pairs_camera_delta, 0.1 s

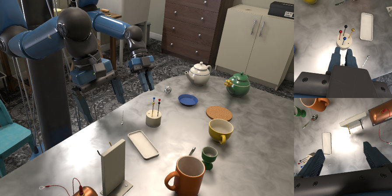R -113 26 667, 23 86 46, -75 46 -48, 94. L 6 -40 986, 27 96 -10, -88 20 -43, 16. Camera 614, 6 -85 -53

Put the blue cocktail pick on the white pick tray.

R: position x=+0 y=+0 z=+0 | L: position x=+3 y=+22 z=+2
